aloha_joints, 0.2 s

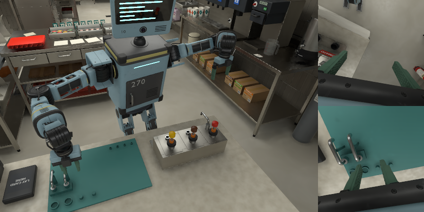R joints 92 79 -80 88 88 -91 21, 419 -557 129, 0 0 -100, 22 97 0, 43. L joints 133 75 -96 117 -71 108 -135, 341 383 297, 0 0 -100, 0 100 0, 110. Torso joints 502. Base. Camera 1089 -547 906, -67 44 -60, 54 84 2
[2.316, 1.316, -1.672, 2.048, -1.239, 1.885, -2.361, 1.00, 1.610, 1.377, -1.402, 1.528, 1.541, -1.580, 0.373, 0.39, 0.502, 0.000, 0.000, 0.000]

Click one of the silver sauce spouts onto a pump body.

[2.316, 1.316, -1.672, 2.048, -1.240, 1.885, -2.362, 1.00, 1.577, 1.396, -1.402, 1.454, 1.538, -1.543, 0.281, 0.39, 0.502, 0.000, 0.000, 0.000]
